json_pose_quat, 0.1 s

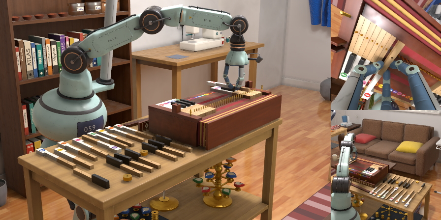R 528 380 146, -1 0 -100, 1 -100 0, 14, tips 0 -13 148, 13 9 147, -13 9 148. Base. Camera 1545 -1123 602, -66 69 -30, 73 69 -1
{"arm": {"position": [0.528, 0.380, 0.146], "rotation": [0.001, -1.000, -0.007, 0.007], "gripper": 0.014, "thumb": [0.000, -0.013, 0.148], "index": [0.013, 0.009, 0.147], "middle": [-0.013, 0.009, 0.148]}, "base": [0.000, 0.000, 0.000]}

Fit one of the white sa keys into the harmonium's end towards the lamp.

{"arm": {"position": [0.529, 0.382, 0.139], "rotation": [0.002, -1.000, -0.011, 0.014], "gripper": 0.000, "thumb": [0.000, 0.004, 0.138], "index": [0.007, -0.003, 0.142], "middle": [-0.007, -0.002, 0.143]}}
